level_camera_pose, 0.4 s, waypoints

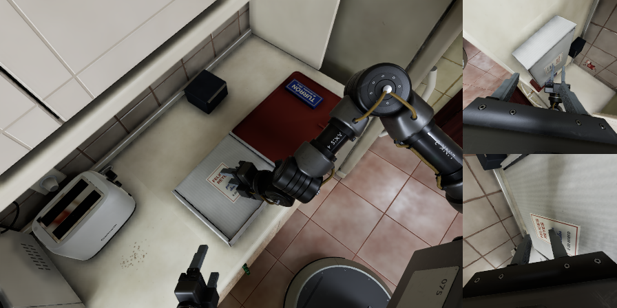R -71 787 299, -70 61 37, 47 78 -41, 36. L -115 727 55, 16 60 78, -21 -75 62, 80. Base. Camera 908, -7 90 43, 100 8 0
R482697325430561537547578459036 L471682264516560578479425562080 B500500500

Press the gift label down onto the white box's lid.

R482694325430561538547578459036
